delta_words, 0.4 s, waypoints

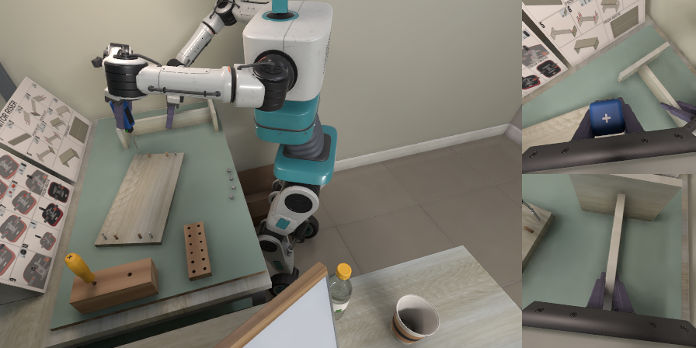R -441 735 1110, -34 94 -9, -27 0 96, 16. L -515 578 899, -32 94 8, 18 -2 98, 42. Base. Camera 1534, -3 69 72, 100 4 0

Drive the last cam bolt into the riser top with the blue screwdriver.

R right 0 tipaway 0 close 16 L right 2 down 5 near 4 tipnear 1 tipright 1 close 10 B500500500
